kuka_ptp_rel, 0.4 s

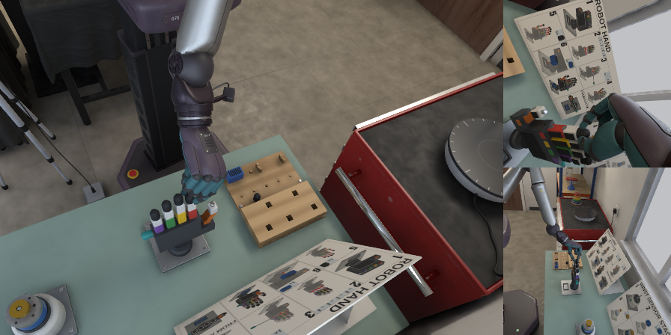R joints -10 47 -36 117 -21 -28 -1, 529 -205 234, 9 -52 -85, 99 14 2, 4, tips 13 32 124, 21 56 125, 7 45 62, -10 43 56, -22 42 51. Torso joints 872. Base. Camera 816 -348 839, -39 38 -84, 57 81 11

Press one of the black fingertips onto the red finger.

PTP_REL {A1 0.37, A2 -0.23, A3 0.25, A4 0.14, A5 -0.42, A6 -0.32, A7 0.15}
GRIP(0.0)
SET_thumb({thumb_x -8.7, thumb_y -16.6, thumb_z 6.4})
SET_index({index_x 0.1, index_y 13.5, index_z 5.7})
